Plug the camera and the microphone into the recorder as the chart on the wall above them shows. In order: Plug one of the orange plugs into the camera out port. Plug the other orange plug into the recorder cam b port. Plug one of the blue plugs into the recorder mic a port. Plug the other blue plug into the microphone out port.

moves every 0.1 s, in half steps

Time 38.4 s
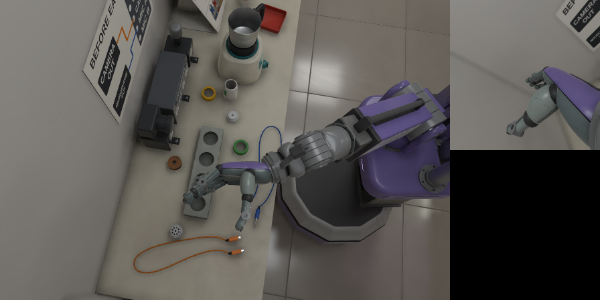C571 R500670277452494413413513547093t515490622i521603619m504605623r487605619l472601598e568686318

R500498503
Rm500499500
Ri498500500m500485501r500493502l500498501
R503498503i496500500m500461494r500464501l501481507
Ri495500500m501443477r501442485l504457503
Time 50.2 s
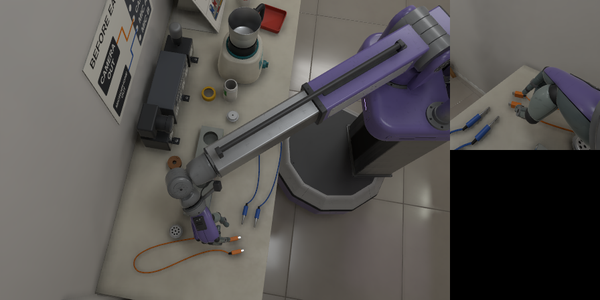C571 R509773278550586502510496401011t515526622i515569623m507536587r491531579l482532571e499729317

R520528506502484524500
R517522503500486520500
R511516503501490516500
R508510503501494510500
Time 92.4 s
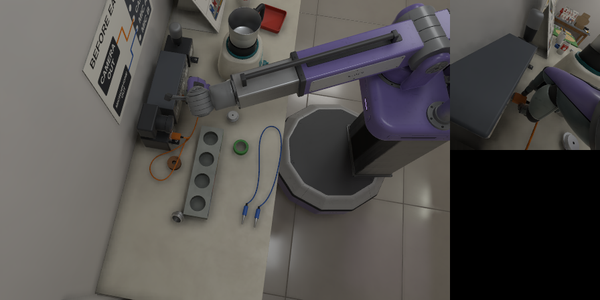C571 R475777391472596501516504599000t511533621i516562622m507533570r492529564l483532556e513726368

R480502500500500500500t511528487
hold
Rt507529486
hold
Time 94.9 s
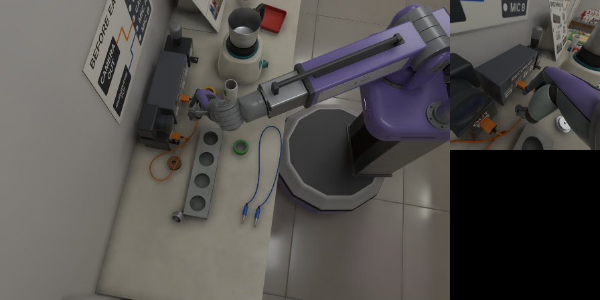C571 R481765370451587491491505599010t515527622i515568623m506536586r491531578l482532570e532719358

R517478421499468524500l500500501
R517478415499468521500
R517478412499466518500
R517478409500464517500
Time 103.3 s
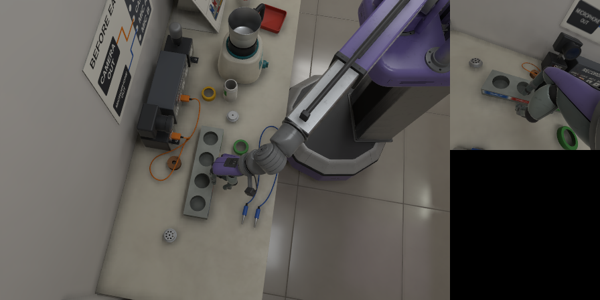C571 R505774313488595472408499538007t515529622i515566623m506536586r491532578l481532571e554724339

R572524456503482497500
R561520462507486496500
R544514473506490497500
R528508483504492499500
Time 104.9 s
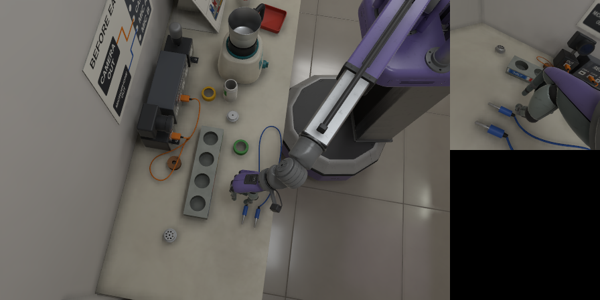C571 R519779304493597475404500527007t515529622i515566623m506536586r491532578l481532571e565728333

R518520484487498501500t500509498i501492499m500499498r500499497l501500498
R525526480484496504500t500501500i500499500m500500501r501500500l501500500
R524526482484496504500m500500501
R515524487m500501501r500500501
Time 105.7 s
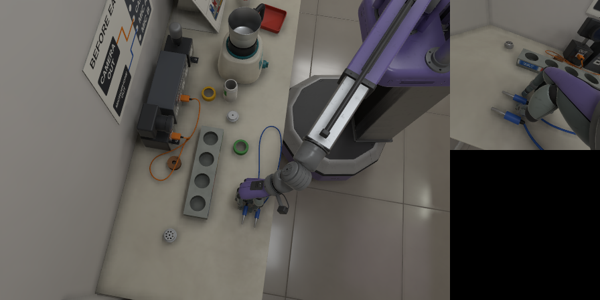C571 R524788298491593464403500524004t516531622i516564622m506537587r491531578l482532570e570737334

hold
Rt499501500i500498500
Rt499504500i501495499
hold
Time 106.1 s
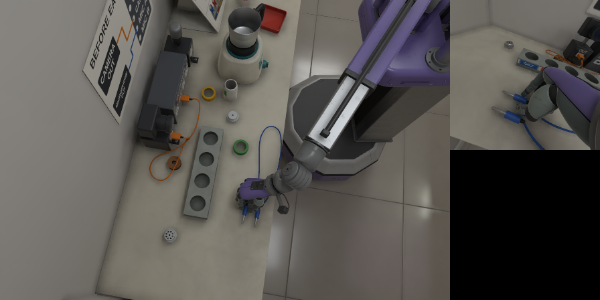C571 R524788298491593464403501524001t516532622i516561622m506537587r491531578l482532570e570738334

Rt499504500
Rt499504500i499503501
Rt499502500i499504501
Rt500506498i500501500m500499499r500500499
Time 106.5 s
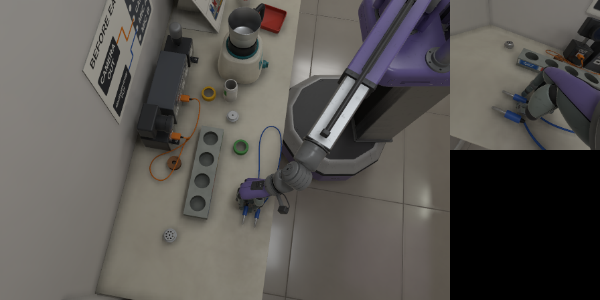C571 R524788298491593463403501524001t516534622i516563622m506537587r491531578l482532570e570737334

Rt500514495i501491498m500498496r500499496l501500497
Rt501519493i502485496l502499496
Rt500515494m501498496r500499496
Ri502486496m501498496r500499496l502499496
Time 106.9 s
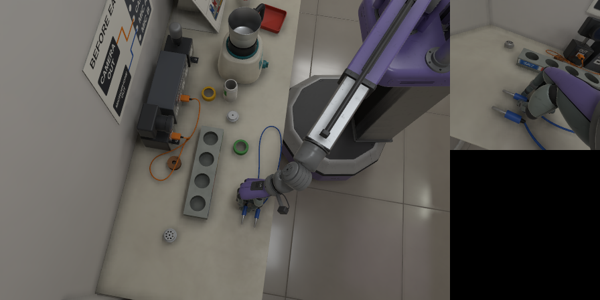C571 R524789298491593464403500524000t516538621i516561622m507534582r492530575l483531566e570738334

Rt500514495m500498496r500499496l501499496
Rm500499496r500499496l501499496
Rm500499496r500499496l501500497
Rm500499496r500499496l501500497
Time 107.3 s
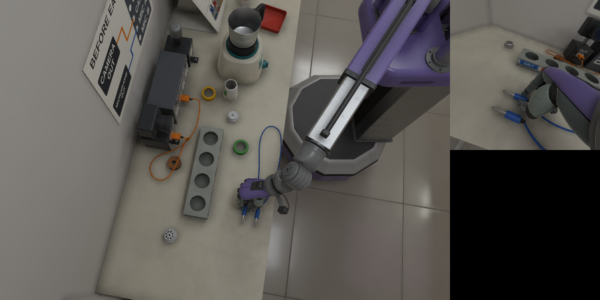C571 R524789298491593464403500524000t516538621i516561622m507532577r492529570l484530560e570738334

Rm500499496r500499496
Rm500499496r500499496l500500498
R497498503
R497484503m500500497r500500496l500501499
R497466503
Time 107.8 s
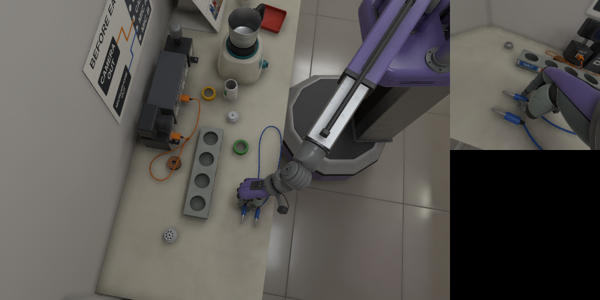C571 R524787298491593464403500524000t515538621i516561622m507532572r492528566l483530557e570737334

R492446503496504501500t501509497i501491498m500501498l500501499
R480432503490510501500t501505498i501495499m500501498r500501498
R466420503487514501500m500501500l500500501
R458408503484518501500m500500501l501500502
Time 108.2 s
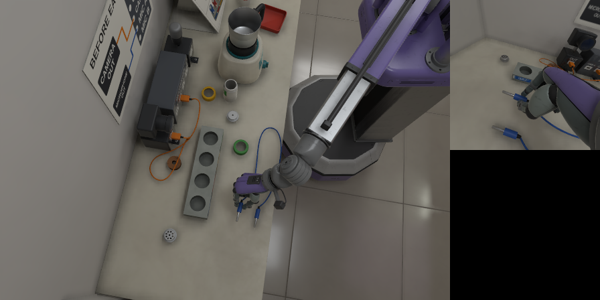C571 R518772298488590458405501531000t515537621i516562622m507533571r492529565l483531557e567727335

R455402506483520503500m500500502
R455402506483520503500t501507498l501500502
R455404506484518501500t501508497i501493498m500500499l500500501
R453402504484520501500t501507498i500494499
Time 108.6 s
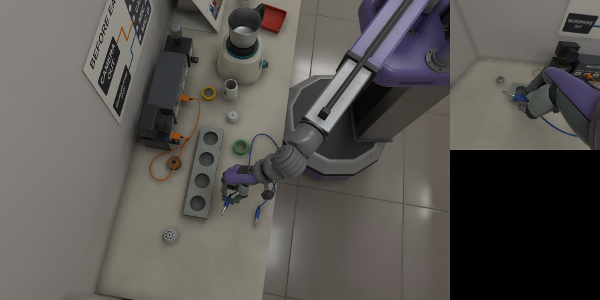C571 R509752299480585450410505544000t516538621i516562622m507533571r492529565l483531557e561712335

R455402503484520501500t501508497i501492498r499500498
R453404502484520501500t501510497i501490498l501500500
R452402503487520501500t502511496i502488497m500500499
R453404504489520500500t502512495i502487497r500500498
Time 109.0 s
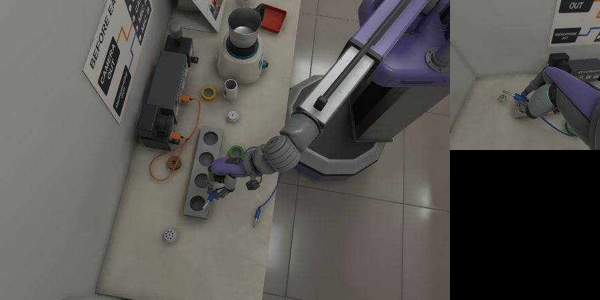C571 R498732299473580446418509556000t516538622i516561622m507533570r492529564l483531557e554696333

R453404507489522500500t502514494i502485496
R453408513487524499500i502486496
R452412529487526499500t502515494
R454424544489530497500
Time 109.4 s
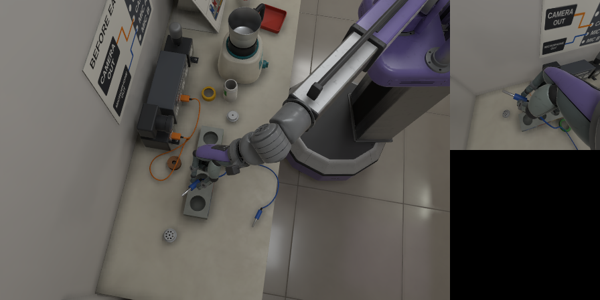C571 R488714303464575445429516568000t516538621i516561622m507533570r492529564l483531557e546680332

R464456565489532494500
R474490584490534493500t502513495i502488497
R485520595491532494500t502511496i502490498
R492538596494528494500t502512495i502488497
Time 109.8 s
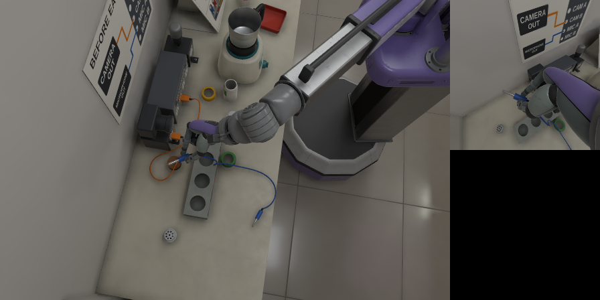C571 R483713320455573449447524581000t516538622i516561622m507533570r492529564l483531557e540676340

R498550593496526493500t502514494i502486496
R499556592497524492500
R503560590499522493500t501516494i502483495
R505560589500522492500
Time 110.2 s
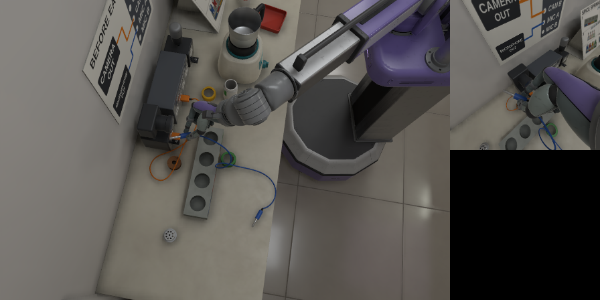C571 R483725339451574455462529588000t516539621i516561622m507533570r492529564l483531557e540684353

R506562588500520492500
R506560585500520492500
R507562586501520490500
R507562583500520489500
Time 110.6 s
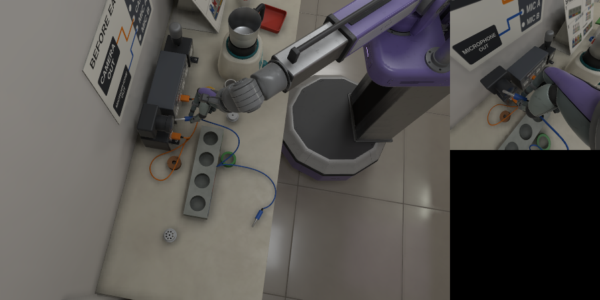C571 R484739357450578462477531592000t516539622i516561622m507533570r492529564l483531557e539694364

R506564585500520489500
R506562585503520489500
R506562588504520487500
R505562586503520489500
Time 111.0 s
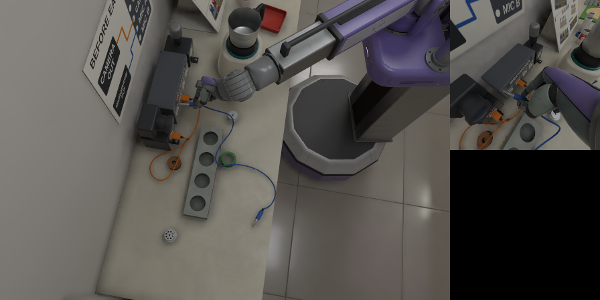C571 R485752374451582469493531595000t516539622i516561622m507533570r492529564l483531557e536703375

R503564585501518487500
R503562585503518486500t503517493i503484495
R503562585504520484500
R502560581506520486500
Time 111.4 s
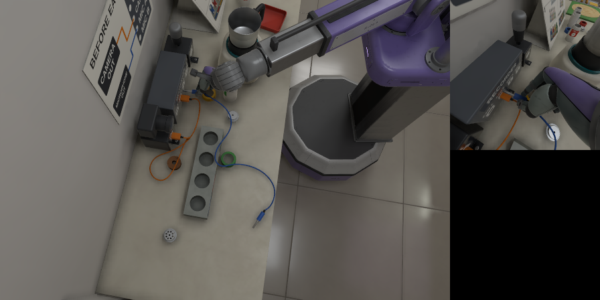C571 R485766392456587477509530595000t517539622i517561622m507533570r492529564l483531557e532713387

R500554568503516489500
R499548552503512492500
R497540531503506494500
R497532514t501513495i501486496
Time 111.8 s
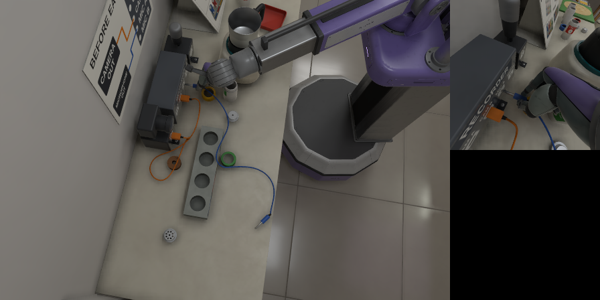C571 R485776401459589482517527595000t517539622i517561622m507533570r492529564l483531557e527721393

R500516503t500508497i500491498
Rt500507498i500493499m500500501
Rr500501499l501500502
Rt501508497m500500502
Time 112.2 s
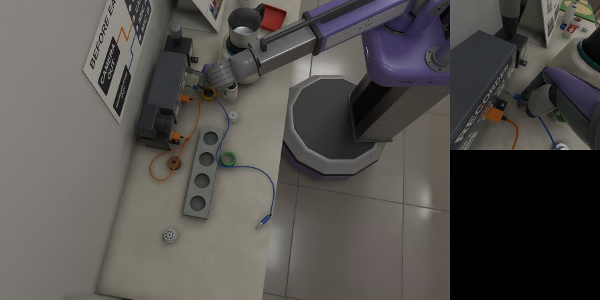C571 R485778401459590482517527595000t516538622i516561622m507533571r492529564l483531557e527723393

Rr499501500
hold
hold
R500496503500498500500
R500496503499496501500
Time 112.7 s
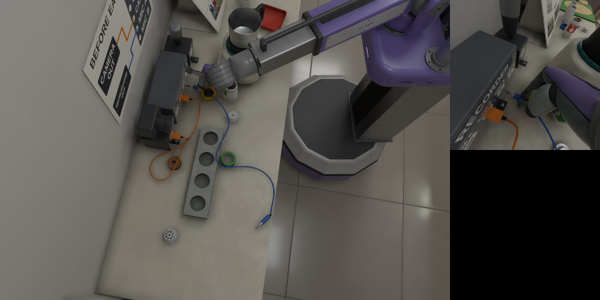C571 R485778401459590482516527595000t516538622i516561622m507533572r492530565l483531558e527723393

R501496504497496500500
R501496504499496499500
hold
hold
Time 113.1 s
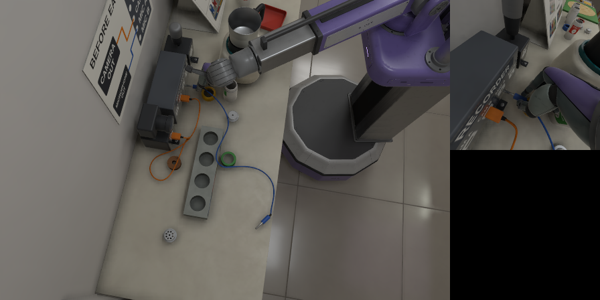C571 R485777401460590480514527595000t516538622i516561622m507533572r492530565l483531558e527723394

hold
R500496503499498501500
hold
R497496503
R494498503500498500500
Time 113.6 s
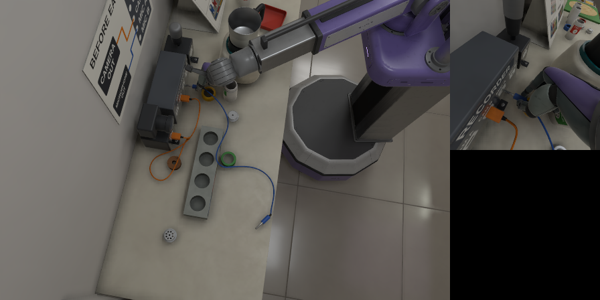C571 R484777401460589479513528595000t516538622i516561622m507533572r492530565l483531558e527723395

R492498503
R490498504
R490496504
R490498504
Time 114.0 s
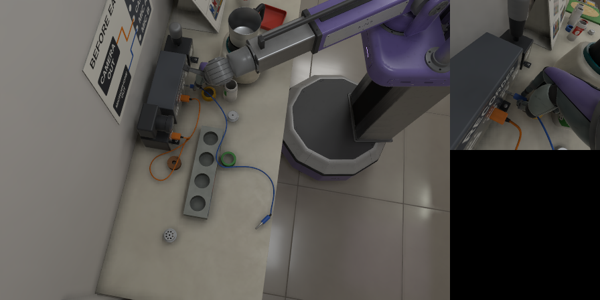C571 R482777402460589479512528595000t516538622i516561622m507533572r492530565l483531558e525723395

R487498504
R487498504
R487496504t502509496i501493498
R492498503t501506498i501496499m500500501r500500499l500500502
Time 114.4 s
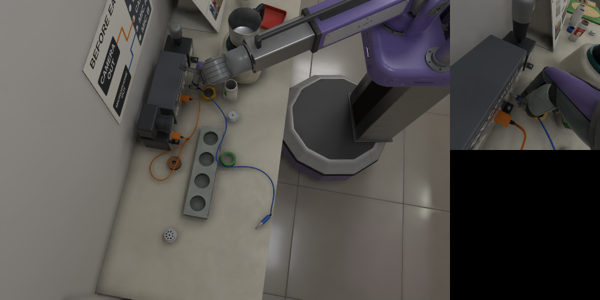C571 R480777402460589479512528595000t517543620i516557621m507533572r492530565l483531558e523722395

Rt500505499i500495499m500500502
Rm500500503r500500501l501500503
Rr500500502l501501503
Rt501506499i501495499m500501504l501501503
Rt500507499m500501503r499500501
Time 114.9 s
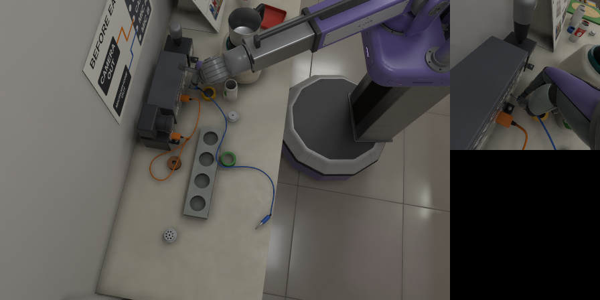C571 R479776402460589479512528595000t516544621i517556621m507533574r492530568l483531561e522722395

R499500504t499502499i500498499m500500505r499500503l500500502
R500498508t499494500i499504501m500501507r500500505l500500502
Rt499488500i499507501m500502511r500500506l500500506
Rt499489501i499507502r500500505l500501504
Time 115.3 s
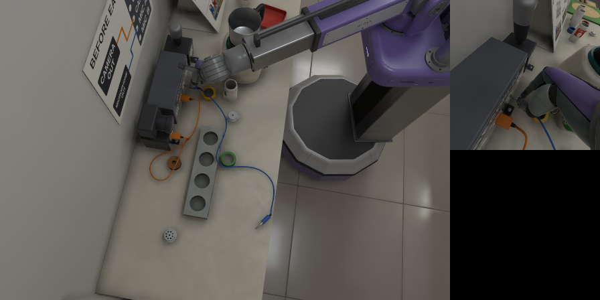C571 R479776403460589479512528595000t516540621i516558621m507534578r492530572l482531563e522722396

R507502499500502503500t499491501m499502506r499502505l500502507
R516506496500504503500t500497500
R520508494501506501500m500501501l500501502
R517508497500506500500t500501500l500500501
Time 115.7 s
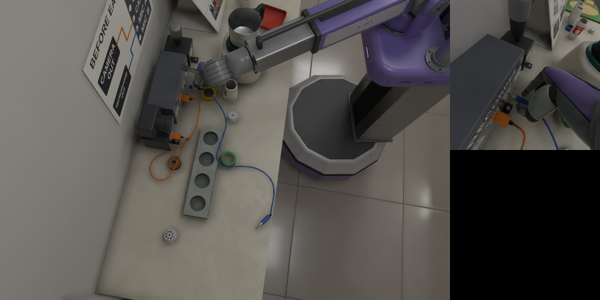C571 R481778402459589480514528595003t515531622i516563622m506536586r491532579l482533570e524723395

R510506499l500500501
hold
hold
Rt500502500i500498500
Rt500505500i500495499
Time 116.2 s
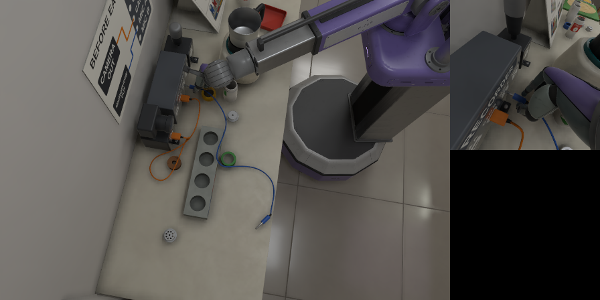C571 R482779402458589481516528595002t515532622i516563622m506536586r491532579l482532570e525724394

Rt500505500i501495499
Rt500505500i501496499
Rt501507497i501494499r500499499
Rt503520490i503480493m500498496r501499496l501499498
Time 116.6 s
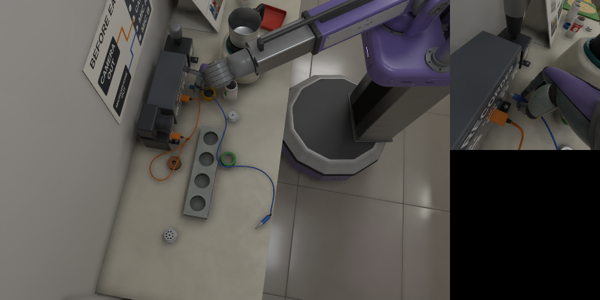C571 R482779402458589481516528595000t515536622i516560622m506536587r491532579l482532570e525724394

Rt505532482i506467485l501499496
Rt505533480i507465482m500498496r500499496l502499496
Rt505534480i507464481m500498496r500499496l502499496
Rt505534480m500498496r500499496l501500496
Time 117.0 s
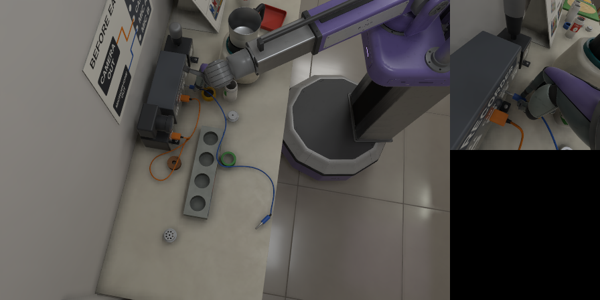C571 R482779402458589481516528595000t515538621i517558621m506534582r492530575l483531565e525724394

Rm500499496r500499496l501499496
Rm500499496r500499496l501499496
R501498501m500499496r500499496l500500497
Rm500499496r500499496l500500498
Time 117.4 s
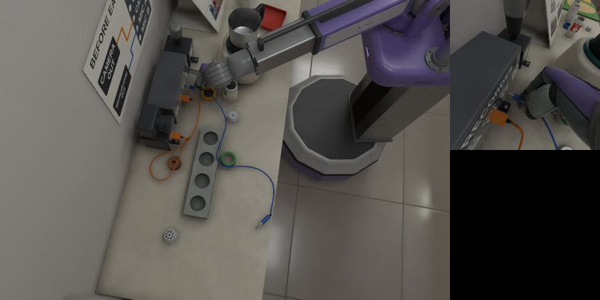C571 R482779402458589481516528595000t515538621i517557621m506533577r492529570l484530560e525724394

R497498503m501499496r500499496l500501498
R493496504m501500496r500500496
R490496504
R489498503
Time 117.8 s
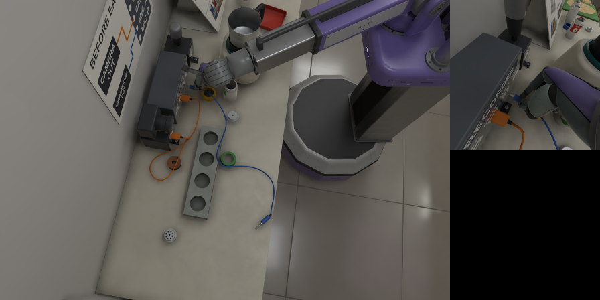C571 R482777402458589481516528595000t515542620i518552620m507532572r492529566l483531557e524723395

R486504500500504500500t506532481i506470482m500500498r500500497
R482504499499508499500
R480508497500510497500t506527485i505475486
R480510497500510497500t506521490i504480490m500500501r500501498
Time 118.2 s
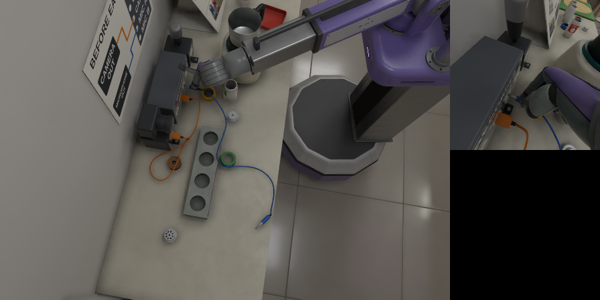C571 R480777402459589483521528594000t512544619i518551620m507532570r492528565l483531557e521723394

R482510499499508499500t506516494i503485494m500500503r500501499l500500502
R482510502t505510496i502491496m499501504r500501501l500500504
R484510501t504505499i501496499m499501505r499500503l500500505
R486508500t504504499i501497499m500501507r499500504l500500506
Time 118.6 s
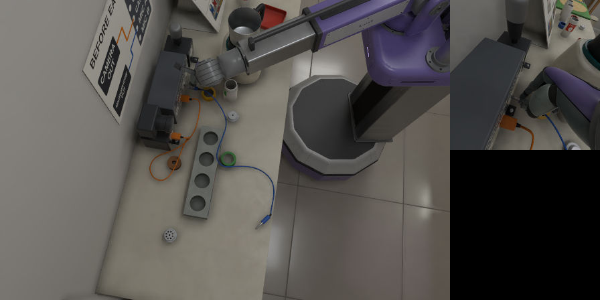C571 R478777403459590484524528593000t512543620i518552620m507533573r492529567l483531560e518723393

R486506497i500497499m500501507r499500504l500500505
R487506496m500501506r500501503l500501504
R487508496l501501503
R486510497
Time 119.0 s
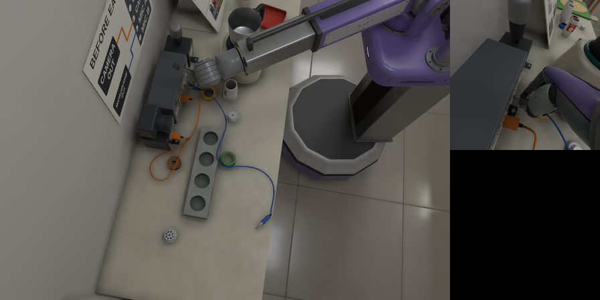C571 R477777402459590484524528593000t514542621i517554621m507534577r492530573l482531564e517723393

R484510499
R486508500t501506498i501494498m500500504l500500502
R487504501t501508498i501493498
R487504501t501509497i501492497m500500502l500500501
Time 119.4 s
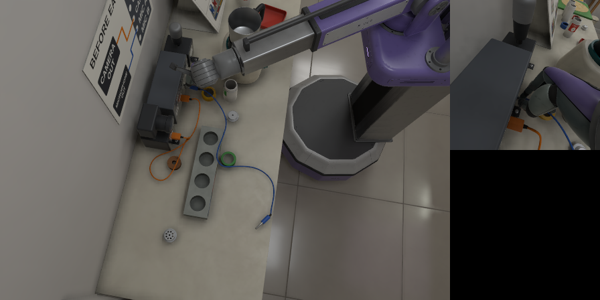C571 R474777403459590484524528593000t515542621i517553620m507534579r492530573l482531565e515723393

Rt501507498i501494498
Rt500507498m500500502
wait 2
R501492499
R506482500499500501500m500500502r499500500l501500501
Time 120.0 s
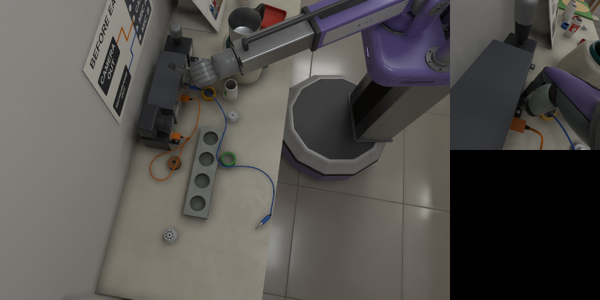C571 R474777403459590484524528593000t515541622i517552620m507534579r492530573l482531565e514723393

R510478499500498503500t500504498i500499500m500501503r500500501l500501502
R516482499500496503500t500495500i499507502r500501503
R528490497501494501500t500489500i498512502m500501503r500501503l500500504
R537496497501490501500m500501503l500501504
